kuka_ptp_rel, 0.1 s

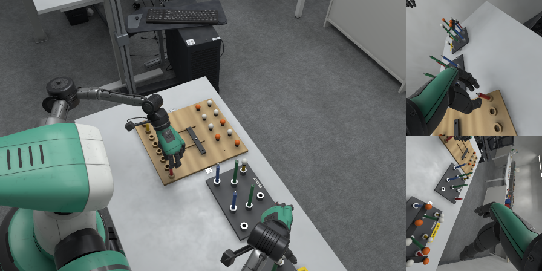R joints -1 114 39 103 121 -64 -57, 540 -309 329, 46 -27 -84, 31 94 -13, 96, tips 15 -12 123, 21 106 124, 4 106 125, -13 107 122, -28 104 102. L joints 77 75 -61 122 108 -66 -39, 432 179 98, 0 0 -100, -16 99 0, 23, tips 15 -28 124, 24 -65 126, 6 -66 125, -10 -40 66, -21 -39 60. Torso joints 151. Base. Camera 180 -571 1211, 29 56 -78, 89 -45 1

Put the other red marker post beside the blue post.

L: PTP_REL {A1 -0.87, A2 0.01, A3 -0.44, A4 -0.03, A5 -0.64, A6 0.90, A7 -0.47}
L: GRIP(14.7)
L: SET_thumb({thumb_x 0.0, thumb_y -1.4, thumb_z 0.0})
L: SET_index({index_x 0.0, index_y 1.9, index_z 0.0})
L: SET_middle({middle_x 0.0, middle_y 1.9, middle_z 0.0})
